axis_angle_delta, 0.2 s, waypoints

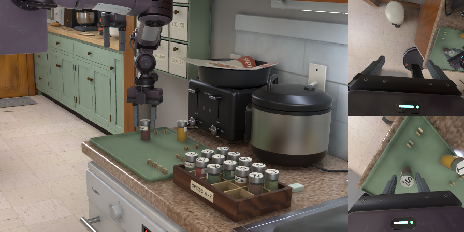R 477 -34 63, 0 0 -100, 67 -74 0, 47. L 510 243 291, 0 0 -100, 0 -100 0, 110. Base. Camera -370 -1468 527, 54 80 -25, 83 -55 1

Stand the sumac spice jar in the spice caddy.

right position: 0.0 0.0 0.0; rotation: -0.59 0.81 -0.02 0.1; gripper: 2.2
left position: 0.0 0.0 0.0; rotation: 0.63 -0.77 0.12 0.1
base: 0.0 0.0 0.0
